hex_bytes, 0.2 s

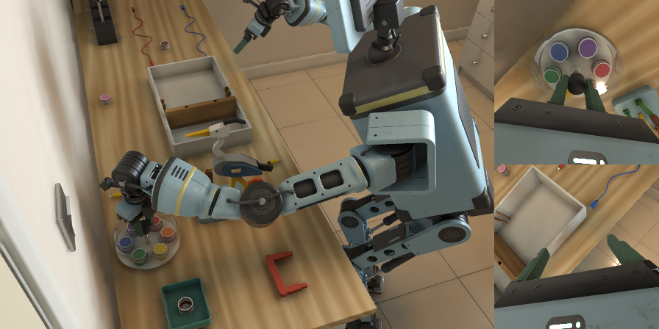R -19 908 1552, -55 82 18, 31 0 95, 110. L -272 1002 789, -1 100 0, 54 0 84, 31. Base. Camera 1079, 0 70 71, 100 0 0

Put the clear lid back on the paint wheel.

8008008008008008000008007F386E800800800FFB800800800
